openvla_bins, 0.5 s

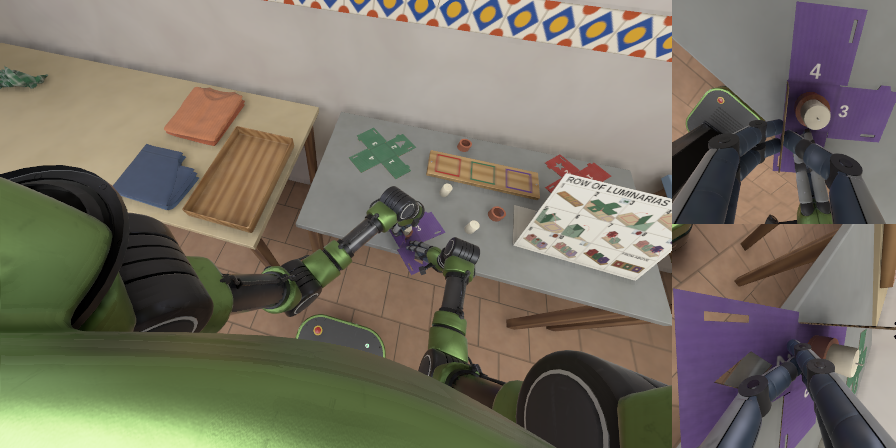R 296 98 952, -43 -19 88, -43 -82 -39, 0, tips 0 18 141, 12 12 156, -12 20 157. L 230 20 891, 0 45 90, 92 -36 18, 0, tips 0 5 142, 12 -8 145, -12 -8 145. Base. Camera 908, 0 -45 -90

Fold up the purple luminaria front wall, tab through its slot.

142 159 103 128 128 128 0 128 128 128 128 162 142 128 130 129 128 128 128 128 128 128 0 128 128 128 128 128 128 128 128 128 128 128 128
